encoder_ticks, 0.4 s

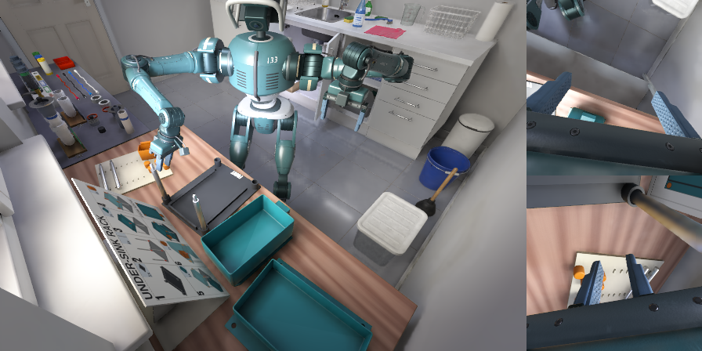R joints 102 42 -108 96 -101 91 -21, 516 -277 126, 13 -36 -92, 95 -23 22, 32. L joints 120 72 -93 114 110 -110 20, 359 330 283, -1 0 -100, 43 90 -1, 110. Torso joints 313. Base. Camera 1102 201 742, -69 -12 -71, -18 98 0
3207,2522,816,3135,898,3086,1809,32,3414,2866,992,3347,3302,802,2278,110,313,0,0,2048

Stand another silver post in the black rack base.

3189,2744,861,3171,923,2951,1722,32,3414,2866,992,3347,3301,802,2278,110,313,0,0,2048
